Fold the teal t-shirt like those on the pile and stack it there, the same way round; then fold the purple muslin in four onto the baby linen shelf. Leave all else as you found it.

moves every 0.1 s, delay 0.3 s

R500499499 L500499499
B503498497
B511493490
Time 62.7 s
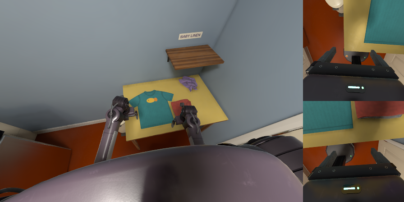C556 R554683315500600500598500519110e556622224 L460667318500600500598500519110e448624229

L500500500 B522486480
B532480471
B539475464
B544471459
B547469456
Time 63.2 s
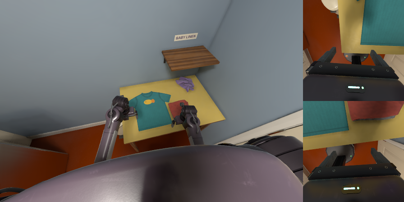C556 R554682316500600500598500519110e556622226 L461667320500600501598500519110e448624230

B547468456
B543470458
B538474463
B532480470
B523486479
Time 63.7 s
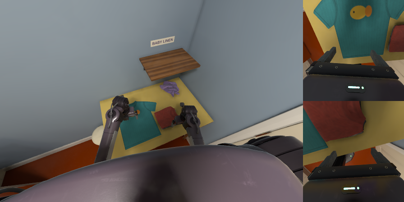C556 R554683314500600500598500519110e555622221 L460667318500600500598500519110e447624225

B512492488
hold
hold
hold
hold
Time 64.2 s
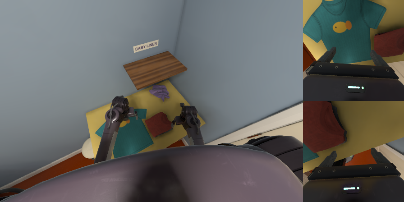C557 R553683313500600500598500519110e555621222 L460667317500600500598500519110e447624227

hold
hold
hold
hold
hold
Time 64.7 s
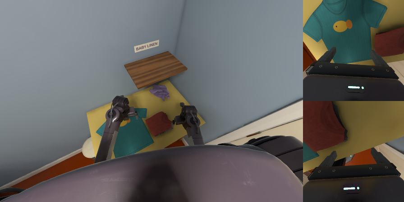C556 R554683315500600500598500519110e556622224 L460667318500600500598500519110e448624229

hold
L500501499
R500499500e501505502 L500504500e500505502
Re501511501 L500509500e500510502
Re501514501 L499512499e501513501
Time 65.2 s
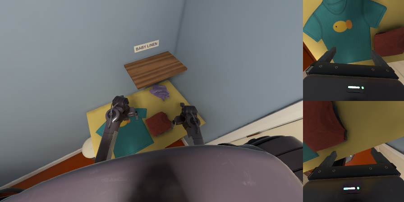C556 R554683315500600500598500519110e556622225 L460667318500600500598500519110e448624230

Re501514501 L499512499e501513501
Re501512502 L500510499e500512501
R500500499 L500506499e500508501
L500502499
hold
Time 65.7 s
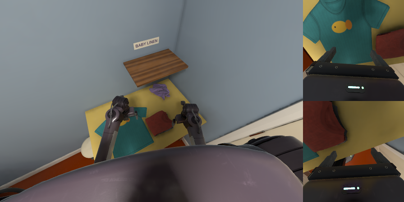C556 R554677315500600500598500519110e556621224 L460667318500600500598500519110e448623229

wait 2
R499501499 L499501499
R499507499e500507501 L499507499e500507501
R500515499e500516501 L500515499e500516501
R500521499e500521501 L500521499e500521501
R500522499e500521501 L500522499e500521501
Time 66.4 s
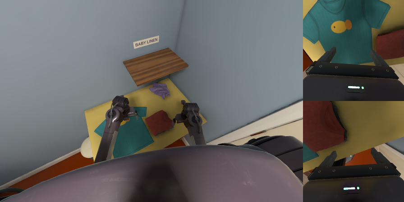C556 R554676315500600500598500519110e556622224 L460667318500600500598500519110e448624230

R500519499e500521501 L500520499e500520501
R500513499e500518501 L500513499e501517501
L499505499
hold
hold
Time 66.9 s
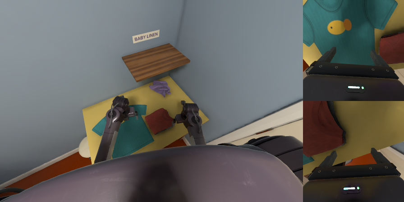C556 R554676315500600500598500519110e556623224 L460667318500600500598500519110e448625229

hold
R498500498500500500493 L500500500500500500493
R490500494500499500500 L498500507500499500500
R481500490500498500483 L497500514500497500483
R475500487500497500500 L495501519500497500500
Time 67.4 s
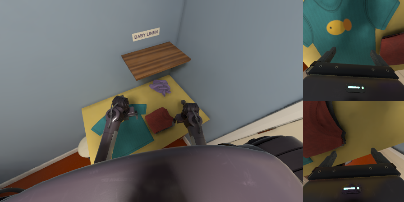C556 R554676315500600500598500519110e556622224 L460667319500600500598500519110e448624230

R472499485500497500477 L495502522500496500489
R470499483500497500500 L495503523500496500500
R468500483500496500487 L494504524501496500488
R466500482500496500500 L494505524501495500500
R464500481500496500487 L494507524500495500486
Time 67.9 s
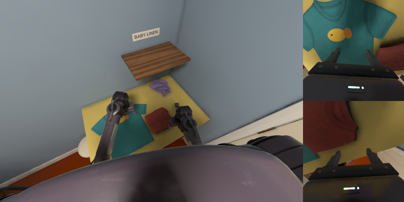C556 R542676309500600500597500523082e561620221 L458668328500600499597500524082e448623238

R463500481500495501500 L493508524500495500500
R463499482500495501489 L493509523501494500489
R464499482500496500500 L494509520501494500500
R465501482500495500500 L494510518501495500500
R466504483500495501500 L495511517501496500500
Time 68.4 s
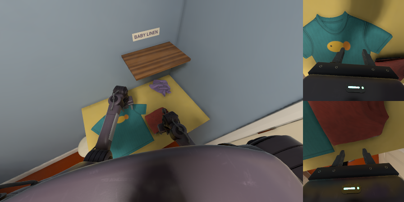C556 R521676298500600500595500532045e571620223 L454673343500600500594500534045e447618253

R466507485500496501500 L495513515500497500500
R468511487500496500500 L495514513500497500500
R470514489500496500500 L496514511501497500500
R473515490500496501500 L496514509501497500500
R475515491500496501500 L497514507500497500500
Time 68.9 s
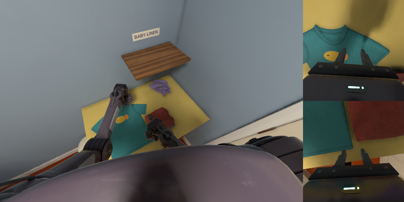C556 R504679290501600500592499539045e573621230 L451679352500600499591500541045e446614261

R478514493500497501500 L498513506500498500500
R483512494500497500500 L498510504
R490506496 L499505502501499500500
L500501500
hold
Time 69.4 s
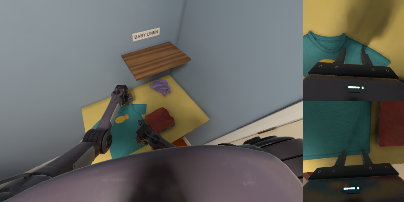C556 R490687285500600500589500545045e567623237 L450687357500600499589500545045e446608269

hold
hold
hold
L500499498
hold
L500498498
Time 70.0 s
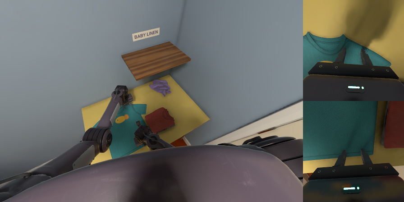C556 R489688285500600500589500546045e565623238 L450688358500600500589500546045e446607270

hold
hold
hold
R500502499 L500501499
R500505499 L501504498
R500507499 L501507498
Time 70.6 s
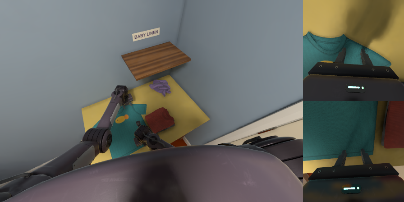C556 R489688285500600500589500546045e565623238 L449688357500600500589500546045e446608270

R500507500 L500508499
R500506499 L500506499
R501505499 L500505498
L500504498
R501503499 L500503498
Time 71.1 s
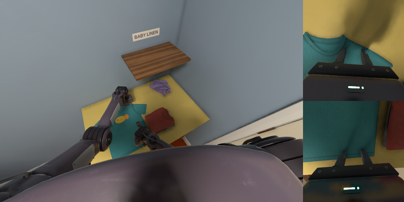C556 R488691285500600500589500546045e564624238 L449690358500600500589500546045e446607272

hold
R501502499
hold
L500502498
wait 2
R501502499500500500494 L500502498500500500494
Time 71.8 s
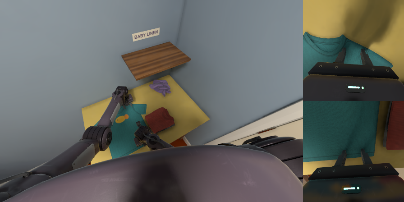C556 R488690285500600500589500546045e564624238 L449690358500600500589500546045e446606272

hold
L500502498500500500494
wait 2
R501503499
R501503499500500500495 L500502498500500500494
hold
R501502499
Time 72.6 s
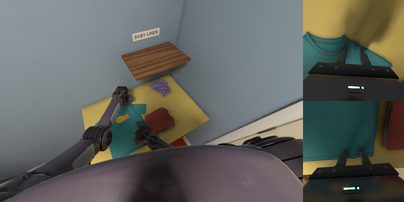C556 R488690285500600500589500546039e564624238 L450690358500600500589500546040e446606272

hold
R501502499500500500494 L500502498500500500495
R501503499
hold
R501502499
R501502499500501499495 L500502498499500500495
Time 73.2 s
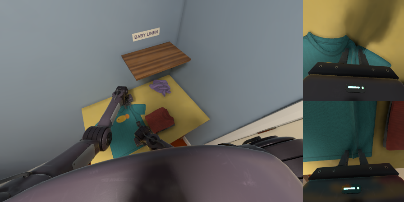C556 R488690285500600500588500547029e565624238 L450690358500600500589500546029e446607272

hold
R501503499
hold
R501502499500500500495 L500503498500500500494
hold
L499502497
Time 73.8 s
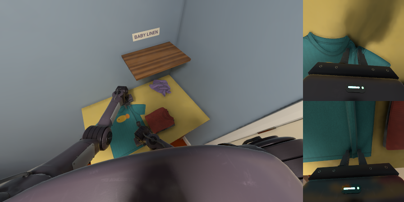C556 R488690285500600500589500546024e564624238 L450690358500600500589500546025e446606272

R501503499
R501503498500500500494 L500502498500500500495
hold
hold
R501502499 L500503497
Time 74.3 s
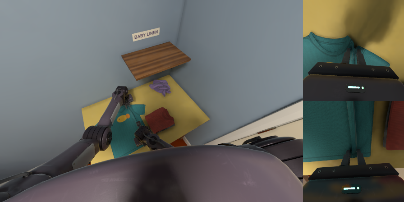C556 R488690285500600500589500546015e565624238 L450690358500600500589500546014e446606272

R501502499499500499495 L500503497500500500495
R501503498
R501503498500500500500 L499502498
hold
R501502498500500500497 L500502497500500500497
hold
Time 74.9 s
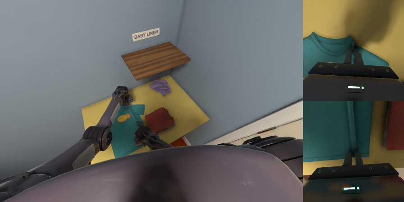C556 R488690286500600500589500546010e564624238 L450690358500600500589500546009e446606272

R501503498 L499503498500500500503
hold
L500502497500500500495
hold
hold
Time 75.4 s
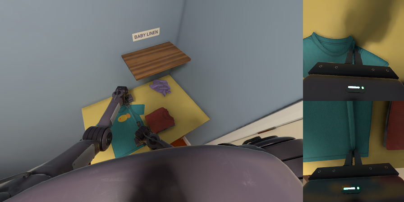C556 R488690285499600501589500546006e565624238 L450690358500600500589500546005e446606272

hold
hold
hold
hold
hold
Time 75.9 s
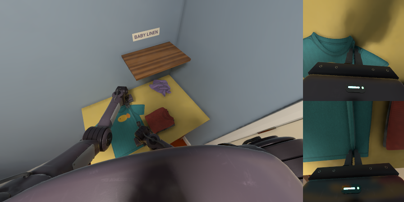C556 R488690285500600500589500546006e565624238 L450690358500600501589500546004e446607271

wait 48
R500499498 L499498498
R500495498499499500500 L498494497499500500500
R499492498499499501500 L497490497
R498489497499500502500 L498488498
R497487496 L497487497
R496486496499500502500 L496485497
R495485497499500502500 L495485497
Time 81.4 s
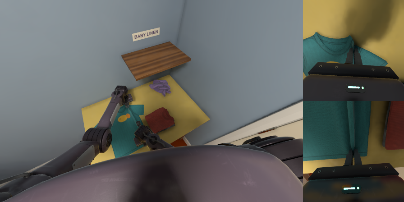C556 R488688285499600499588501547005e565623237 L449688357500600500589500546004e446608269

R494484496498500502500 L494484496
R494483495498500502500 L494483496
R493483495499500502500 L493483496499500501500
R492483495498500503500 L492482495498500502500
R491482494498500504500 L491482495499500502500
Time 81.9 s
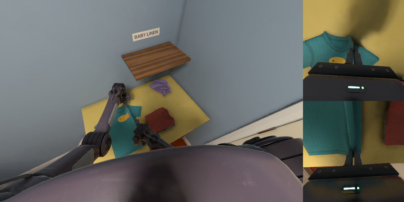C556 R485680283495600496588506546005e563623234 L446679356500600500589500546004e445611265

R490482493498500504500 L490482494499500502500
R488482493498500504500 L488482493499500503500
R487483492498500503500 L487482493498500503500
R486482491498500503500 L487482492498500503500
R486483492498500504500 L487482493
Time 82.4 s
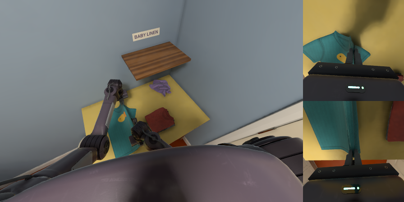C556 R481671281489599494588513546005e560623231 L442671354497600498589504546004e443612264

R487484492498500504500 L487484492499500502500
R487484491499500503500 L486484492499500503500
R487485491499500503500 L486485492499500503500
R487486493498500503500 L488486493499500502500
R488487493498500503500 L489487493499500502500
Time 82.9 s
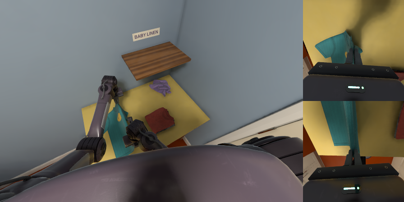C556 R473661277482598490587521545005e555623229 L435661350492600495588509546004e440613262

R489489493499500503500 L489488493
R491491493499500502500 L491490494499500501500
R495494496 L496494497
L499497499
hold
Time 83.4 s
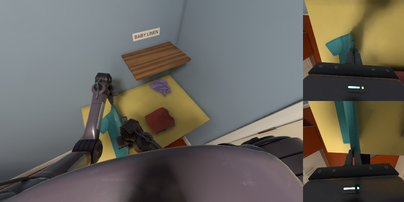C556 R465654273477596487585527545005e550623229 L427654346489599493588513546004e436614260

hold
hold
hold
R502499498 L502500499
hold
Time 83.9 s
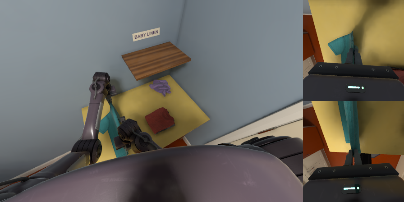C556 R464653272476596487585527545005e549623229 L426653346488599493588514546004e436614260

R502500498 L502499499
hold
hold
R501499499
hold
hold
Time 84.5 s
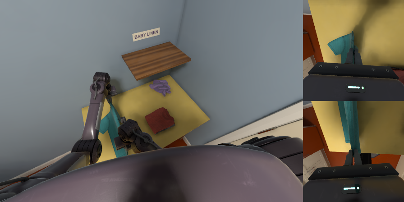C556 R465653272476596487585527545005e550623229 L426653346488599493588514546004e436614260

hold
R502501500 L503501500
R504504501 L504504501
R506505501501500500500 L505505502501500500500
R506505502 L506505502
R507506502 L507506501501500500500
R507508502501500499500 L507507502
R508508503 L508508502501500499500
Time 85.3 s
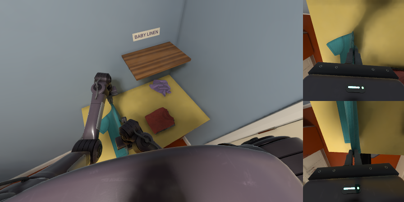C556 R466655273476596488585527545005e551623228 L428655346488599493588513546004e437614260

R509508504 L509508503
R511510504500500499500 L510510503
R512511504 L511510504501501499500
R513511504501500499500 L512511505
R513512504 L513512505501500499500
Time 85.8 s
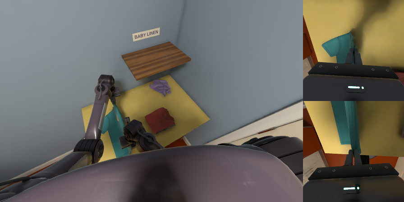C556 R470659275477597488586525545005e553622227 L432660348490599494588512546004e438614261

R514513505501500499500 L514512505
R514513506 L514512505501500499500
R515513506500500499500 L514512506
R514513505500500499500 L514512505501500499500
R514513505501500499500 L513512505501500499500
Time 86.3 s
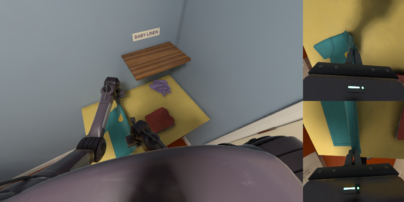C556 R477666278479597489586523545005e556622224 L438667351491600496588510546004e441612263

R513513505501501499500 L513512505501500499500
R513513504501500499500 L513512505501500499500
R512512504501500498500 L512512504501500499500
R512512504501500498500 L511511504501500498500
R511511505 L510510504
